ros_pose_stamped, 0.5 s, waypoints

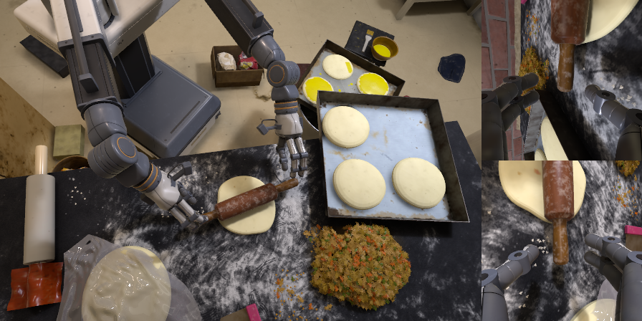R 657 -441 75, 62 13 -77, 73 -45 51, 54, tips 0 -36 145, 12 35 146, -12 35 147. L 791 -203 65, 61 -59 -53, -45 29 -84, 54, tips 0 36 145, 12 -35 146, -12 -35 146. Camera 770 -524 774, -13 34 -93, 82 57 9
right_pose: {position: {x: 0.6569, y: -0.4407, z: 0.0752}, orientation: {x: 0.793, y: 0.508, z: 0.313, w: 0.120}}
right_gripper: {position: 0.0536}
right_thumb: {thumb_x: 0.0000, thumb_y: -0.0360, thumb_z: 0.1452}
right_index: {index_x: 0.0115, index_y: 0.0347, index_z: 0.1464}
right_middle: {middle_x: -0.0115, middle_y: 0.0347, middle_z: 0.1467}
left_pose: {position: {x: 0.7910, y: -0.2033, z: 0.0647}, orientation: {x: -0.383, y: 0.787, z: -0.454, w: 0.165}}
left_gripper: {position: 0.0540}
left_thumb: {thumb_x: 0.0000, thumb_y: 0.0363, thumb_z: 0.1449}
left_index: {index_x: 0.0115, index_y: -0.0347, index_z: 0.1465}
left_middle: {middle_x: -0.0115, middle_y: -0.0349, middle_z: 0.1465}

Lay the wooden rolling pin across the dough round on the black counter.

right_pose: {position: {x: 0.6261, y: -0.4471, z: 0.1661}, orientation: {x: 0.793, y: 0.509, z: 0.313, w: 0.120}}
right_gripper: {position: 0.0543}
right_thumb: {thumb_x: 0.0000, thumb_y: -0.0365, thumb_z: 0.1452}
right_index: {index_x: 0.0115, index_y: 0.0353, index_z: 0.1464}
right_middle: {middle_x: -0.0115, middle_y: 0.0353, middle_z: 0.1467}
left_pose: {position: {x: 0.7599, y: -0.1734, z: 0.1442}, orientation: {x: -0.383, y: 0.787, z: -0.454, w: 0.164}}
left_gripper: {position: 0.0546}
left_thumb: {thumb_x: 0.0000, thumb_y: 0.0368, thumb_z: 0.1450}
left_index: {index_x: 0.0115, index_y: -0.0348, index_z: 0.1465}
left_middle: {middle_x: -0.0115, middle_y: -0.0357, middle_z: 0.1465}
